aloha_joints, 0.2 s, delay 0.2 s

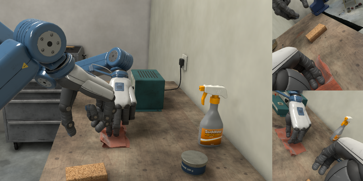R joints 30 36 -18 120 58 -92 8, 650 -197 158, -9 11 -99, 81 59 -1, 51, tips 22 30 176, 34 103 178, 9 102 178, -14 57 93, -30 55 85. L joints 40 23 -36 91 69 -86 -45, 709 70 22, -3 0 -100, -8 100 1, 23, tips 21 -43 177, 34 -88 178, 9 -87 178, -14 -57 94, -30 -55 84. Torso joints 466. Camera 762 -856 469, 3 95 -30, 100 -2 4
[0.692, 0.402, -0.630, 1.591, 1.207, -1.504, -0.782, 0.17, 0.021, -0.043, 0.177, 0.034, -0.088, 0.178, 0.009, -0.087, 0.178, -0.014, -0.057, 0.094, -0.030, -0.055, 0.084, 0.522, 0.625, -0.307, 2.090, 1.019, -1.599, 0.144, 0.37, 0.022, 0.030, 0.176, 0.034, 0.103, 0.178, 0.009, 0.102, 0.178, -0.014, 0.057, 0.093, -0.030, 0.055, 0.085, 0.466]

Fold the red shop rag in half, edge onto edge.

[0.688, 0.403, -0.631, 1.589, 1.207, -1.502, -0.785, 0.05, 0.021, -0.052, 0.177, 0.034, -0.080, 0.178, 0.009, -0.079, 0.178, -0.015, -0.057, 0.094, -0.030, -0.055, 0.084, 0.522, 0.624, -0.307, 2.090, 1.019, -1.599, 0.144, 0.37, 0.022, 0.030, 0.176, 0.034, 0.102, 0.178, 0.009, 0.102, 0.178, -0.014, 0.057, 0.093, -0.030, 0.055, 0.085, 0.466]
